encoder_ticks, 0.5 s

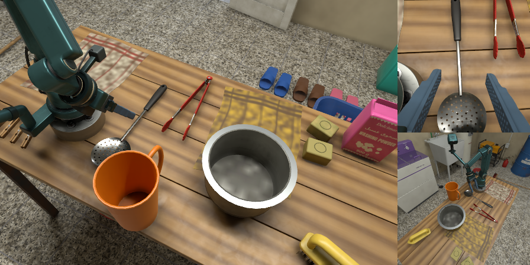R joints 27 -3 130 33 68 55, 152 17 122, 8 53 -85, 99 -14 0, 62. Camera 492 -322 639, -20 56 -80, 90 42 7
2351,2014,3522,2422,2825,2670,62

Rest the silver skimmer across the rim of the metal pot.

2291,2250,3600,2541,2595,2423,62
